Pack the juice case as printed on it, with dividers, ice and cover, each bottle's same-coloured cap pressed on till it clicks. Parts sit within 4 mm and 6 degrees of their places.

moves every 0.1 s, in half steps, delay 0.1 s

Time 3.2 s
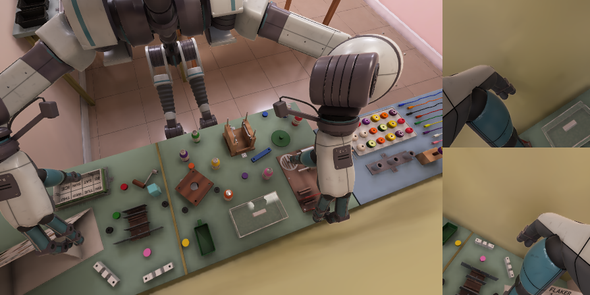C565 R419614266500600500525499403119t521486652i530630654m506630655e320623318 L554618278500600500474500597119t522514652i530370654m506370654e616615380

hold
B496500500
B484499500
B469498500
B455497501
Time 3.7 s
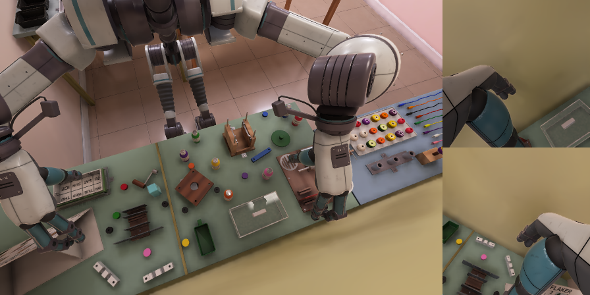C565 R418615268500600500525500403119t521486652i530630654m506630655e319623321 L553620280500600501474499597119t522514652i530370654m506370654e615615382

B446497501
B441497501
B442497501
B447497501
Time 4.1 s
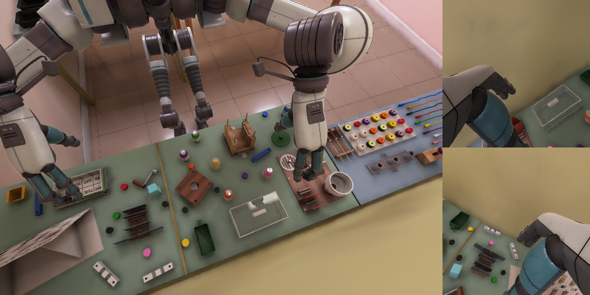C565 R411614292500600499525499403119t521486652i530630654m506630655e313623341 L545618304500600500474500597119t522514652i530370654m506370654e609615403

B457497500
B470498500
B485499500
hold
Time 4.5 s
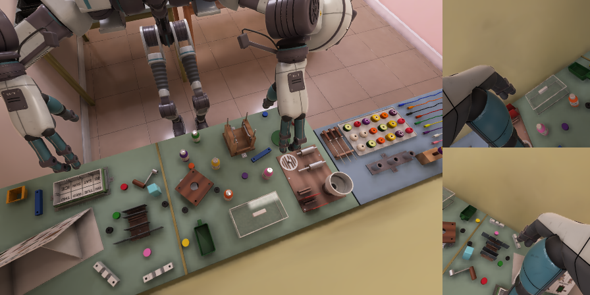C565 R405614309500600499525499403119t521486652i530630654m506630655e307623359 L540618321500600500474500597119t522514652i530370654m506370654e603615422

hold
hold
hold
hold
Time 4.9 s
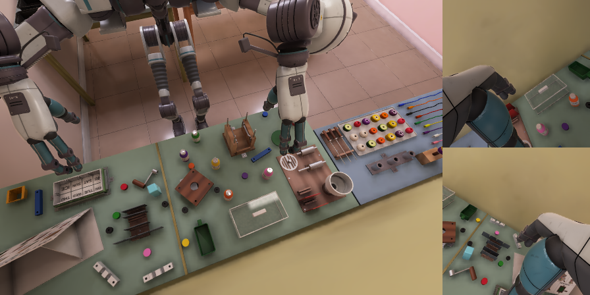C565 R406615307500600500525500403119t521486652i530630654m506630655e307623360 L541619319500600500474499597119t522514652i530370654m506370654e603615422

hold
hold
hold
hold
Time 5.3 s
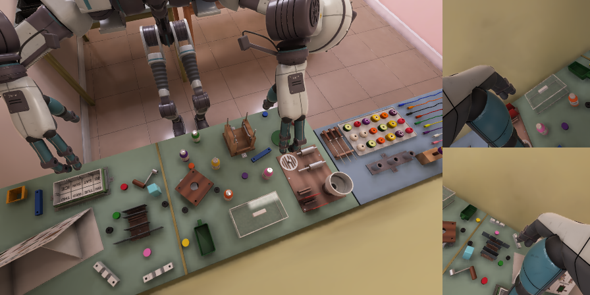C565 R406614307500600500525499403119t521486652i530630654m506630655e307623360 L540619320500600500474500597119t522514652i530370654m506370654e603615423

hold
hold
R503502498502500499500
R508502497502502496500
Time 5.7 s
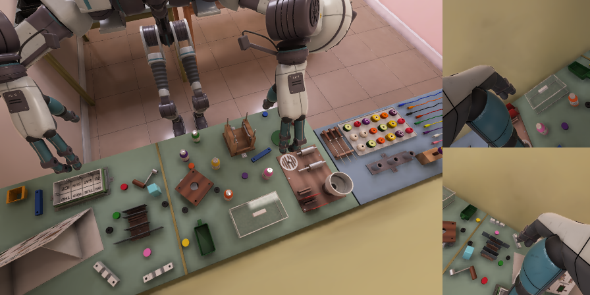C565 R406614307500600500525499403119t521486652i530630654m506630655e307623360 L540618320500600500474500597119t522514652i530370654m506370654e603615423

R510504497502504493500e500500500
R515504497505506489500e498496501
R518506494506506488500e502498499
R522508493507508485500e502500499
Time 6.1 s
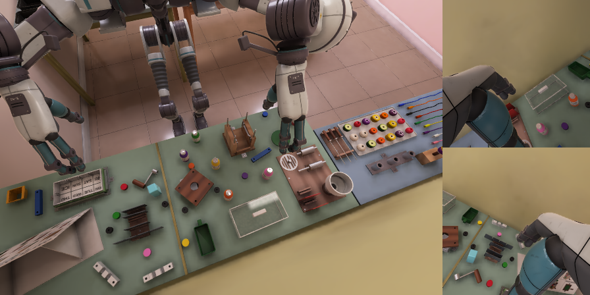C565 R409615307506600502522501402119t521486652i530630654m506630655e307623360 L540618320500600500474500597119t522514652i530370654m506370654e603615423

R529510492509510481500e500500500
R530510490512512479500e502500499
R532510489513514478500e503500498
R536510488514516475500e503500498
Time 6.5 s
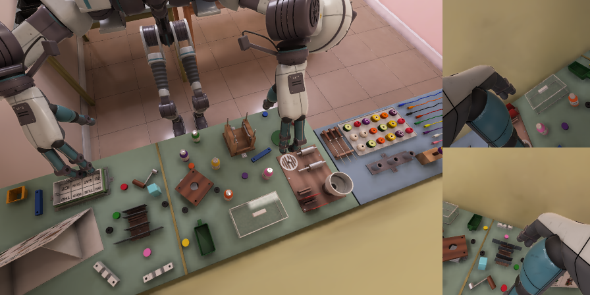C565 R415617305520598509515506401119t521486652i530630654m506630655e307623359 L540618320500600500474500597119t522514652i530370654m506370654e603615423

R541510488517516473500e499500498
R542510486519518471500e499500498
R543510484522522469500e503500498
R544510483522524466500e500500500
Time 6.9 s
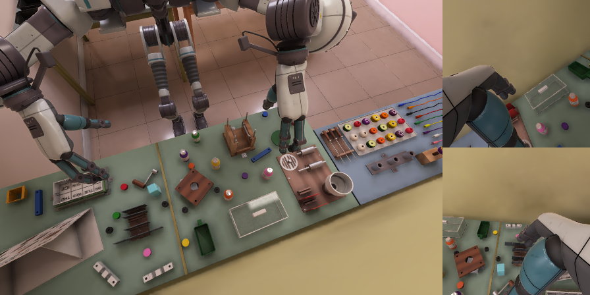C565 R425619303541590517504517402119t521486652i530630654m506630655e308623358 L540619320500600500474500597119t522514652i530370654m506370654e603615423

R545512480527526466500e502502499
R543510478528528464500e502500499
R545508477533530464500e503500498
R545508477536532461500e503500498
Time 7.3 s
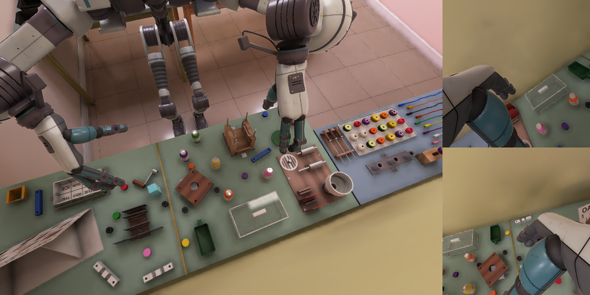C565 R436620298566572524492537408119t521486652i530630654m506630655e309623357 L540618320500600500474500597119t522514652i530370654m506370654e603615423

R546508474540534460500e505502496
R547508473544536458500e503502498
R547506473548536457500e503502498
R546502471553536454500e505504496
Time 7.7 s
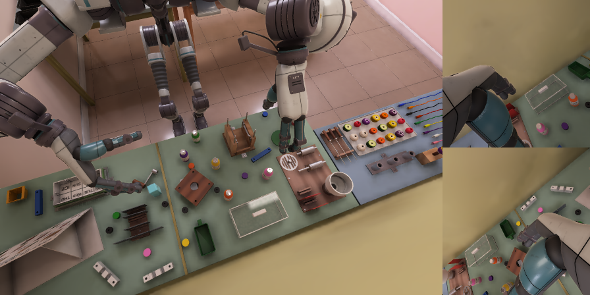C565 R447621293589541522487567427119t521486652i530630654m506630655e310623356 L540618320500600500474500597119t522514652i530370654m506370654e603615423

R545500470559538452500e505506496
R544498468567538449500e505508496
R542496466573538444500e508510497
R537496463579538442500e508514497
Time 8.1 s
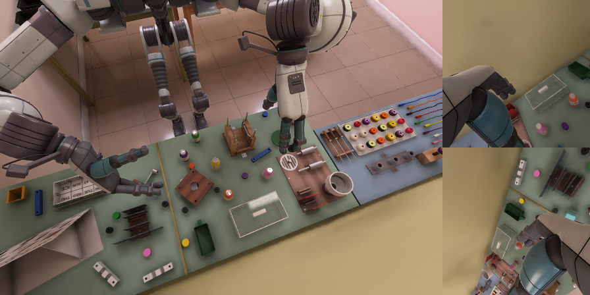C565 R457619285600498504503594467119t521486652i530630654m506630655e312625355 L540619320500600500474500597119t522514652i530370654m506370654e603615423

R530496456587540439500e509518499
R522500449591540438500e509520499
R515502442593538437500e510520497
R507510438594538436500e510522497
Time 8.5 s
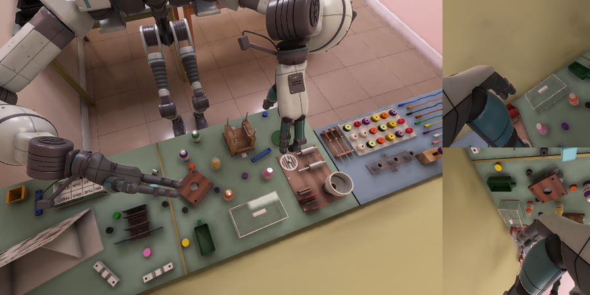C565 R463617273586465463545587522119t521486652i530630654m506630654e314628354 L540618320500600500474500597119t522514652i530370654m506370654e603614423

R498516437596536438500e512522496
R495522442594534439500e513524498
R494528448588532441500e515522497
R493534453583532444500
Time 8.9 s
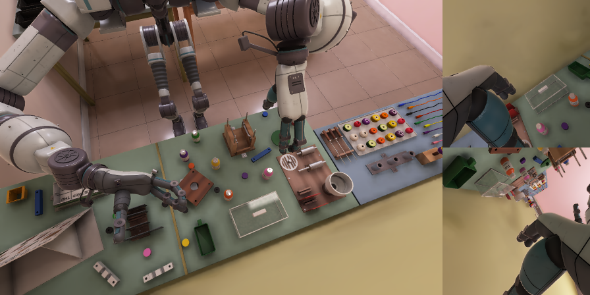C565 R461621258554473420583529547119t521486652i530630654m506630654e317632353 L540618320500600500474500597119t522514652i530370654m506370654e603615423

R492544459581530448500
R492550466579528452500
R493554473576528454500
R492558479574530458500
